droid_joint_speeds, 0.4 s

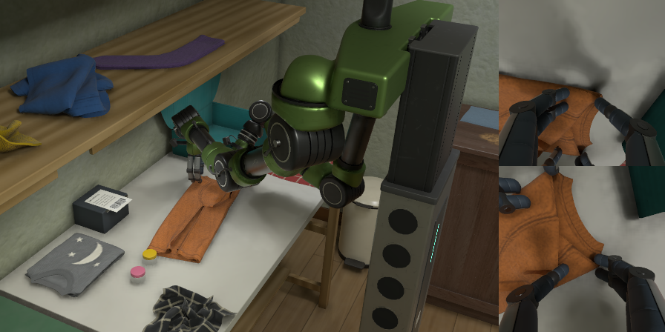R joints 16 2 116 46 -107 102, 484 -248 32, 14 3 -99, -20 -98 -6, 37, tips 0 -28 145, 12 26 147, -12 26 147. L joints -36 46 48 28 -66 137, 613 -223 32, -5 -1 -100, 27 -96 -1, 37, tips 0 27 146, 12 -26 147, -12 -27 147. Torso joints 537. Base. Camera -301 1229 1040, 39 -78 -49, -89 -46 3

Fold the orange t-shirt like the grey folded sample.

[0.00, -0.02, -0.04, -0.01, 0.04, -0.04, 0.71, 0.000, 0.000, 0.000, 0.000, 0.000, 0.000, 0.000, 0.000, 0.000, 0.00, 0.00, -0.06, 0.01, 0.05, -0.03, 0.71, 0.000, 0.000, 0.000, 0.000, 0.000, 0.000, 0.000, 0.000, 0.000, 0.000, 0.000, 0.000, 0.000]
